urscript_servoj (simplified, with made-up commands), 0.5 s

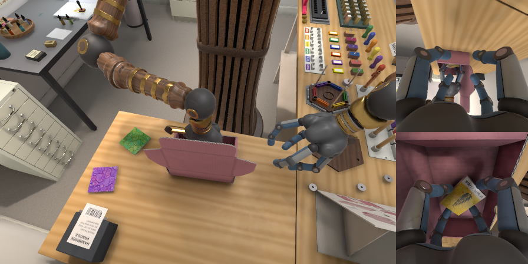R joints 31 51 -97 105 48 -93 -67, 553 7 41, 4 1 -100, -77 63 -3, 65, tips 0 -42 179, 56 0 179, 0 42 179, -56 0 179. L joints 90 58 -104 121 78 -69 -87, 540 263 146, 18 -54 -82, 50 77 -40, 75, tips 0 47 179, 48 0 178, 0 -48 179, -47 0 178. Torso joints 431. Base. Camera 863 107 728, -50 -18 -85, -26 97 -5
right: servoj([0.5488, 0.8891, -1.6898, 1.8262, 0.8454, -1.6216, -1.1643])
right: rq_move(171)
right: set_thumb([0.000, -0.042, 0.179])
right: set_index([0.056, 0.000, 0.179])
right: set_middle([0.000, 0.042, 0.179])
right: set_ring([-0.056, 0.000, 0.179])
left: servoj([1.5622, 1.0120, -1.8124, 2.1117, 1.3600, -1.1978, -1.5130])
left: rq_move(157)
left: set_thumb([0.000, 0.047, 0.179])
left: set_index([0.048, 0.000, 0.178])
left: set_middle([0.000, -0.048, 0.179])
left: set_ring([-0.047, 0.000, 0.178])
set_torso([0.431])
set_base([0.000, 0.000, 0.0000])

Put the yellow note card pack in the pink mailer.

right: servoj([0.5508, 0.8840, -1.7190, 1.7980, 0.8310, -1.5806, -1.1681])
right: rq_move(190)
right: set_thumb([0.000, -0.035, 0.176])
right: set_index([0.043, 0.000, 0.176])
right: set_middle([0.000, 0.031, 0.175])
right: set_ring([-0.043, 0.000, 0.176])
left: set_index([0.047, 0.000, 0.178])
left: set_middle([0.000, -0.047, 0.179])
set_base([0.000, 0.000, -0.0002])
